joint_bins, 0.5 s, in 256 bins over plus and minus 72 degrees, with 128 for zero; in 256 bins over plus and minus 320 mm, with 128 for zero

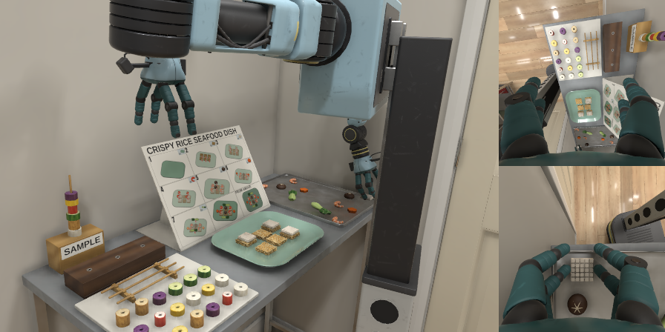R joints -27 91 -59 89 106 -30 -91, 11 -526 49, -41 11 -91, 25 97 0, 32, tips 19 -24 131, 19 25 131, -19 26 132, -19 -26 132. L joints 92 74 -84 136 -84 95 40, 341 239 391, 0 0 -100, 93 -36 0, 112, tips 19 66 131, 19 -66 131, -19 -66 131, -19 66 131. Torso joints 906. Base. Camera -134 899 560, 38 -87 -30, -91 -41 4

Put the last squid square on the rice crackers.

128 135 128 138 128 130 137 74 128 128 128 128 128 128 128 128 128 128 129 128 128 128 128 128 128 128 128 255 128 128 128 128 128 128 128 128 128 128 128 128 128 128 128 128
